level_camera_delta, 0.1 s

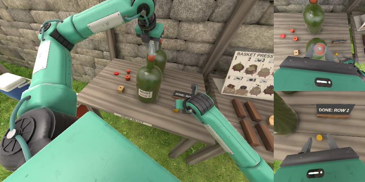R 259 497 354, 5 83 56, 100 0 -9, 54. L 78 208 510, 29 85 45, 84 0 -54, 36. Camera 580, 0 72 69, 100 0 0

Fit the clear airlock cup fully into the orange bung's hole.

R499523510500500500500 L503524504498500501490
